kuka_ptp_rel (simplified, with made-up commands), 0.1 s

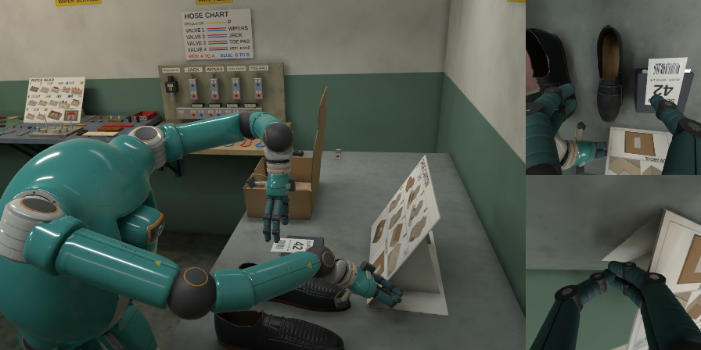R joints 87 21 -66 55 35 -36 -45, 746 59 60, 73 35 -59, -43 90 1, 0, tips 0 -6 144, 12 1 146, -12 1 146. L joints 96 63 -61 110 99 -90 -27, 457 134 189, -1 -13 -99, 9 99 -13, 100, tips 0 59 146, 12 -58 146, -12 -58 147. Torso joints 437. Base. Camera 667 -841 735, -23 90 -37, 97 22 -6

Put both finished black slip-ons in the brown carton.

L: GRIP(100.6)
